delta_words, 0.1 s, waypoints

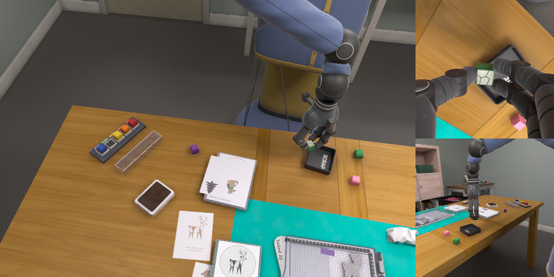R 333 945 733, -1 100 1, 90 0 44, 19, tips 0 -21 177, 15 20 178, -15 21 178. Camera 1035, 0 78 62, 100 -1 0

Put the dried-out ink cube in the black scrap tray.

R right 22 down 8 near 2 ccw 2 close 15t500515494i500488496m500488496
